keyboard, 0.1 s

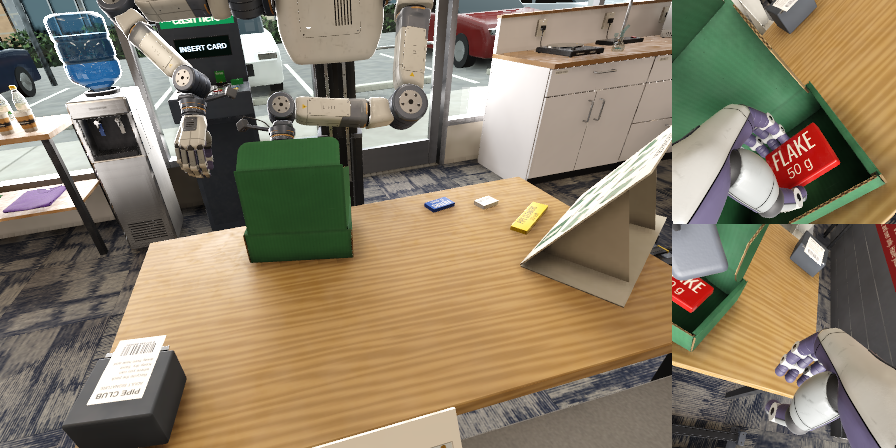R -369 354 892, 0 100 9, -1 9 -100, 29, tips 15 25 124, 21 69 125, 4 69 126, -12 69 121, -27 71 109. L -171 416 812, 0 100 0, 3 0 100, 51, tips 15 -14 124, 21 -79 125, 4 -79 126, -12 -79 122, -28 -75 109. Base. Camera 528, -4 53 85, 100 7 0

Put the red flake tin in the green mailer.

L> d3 f20 s7 x14
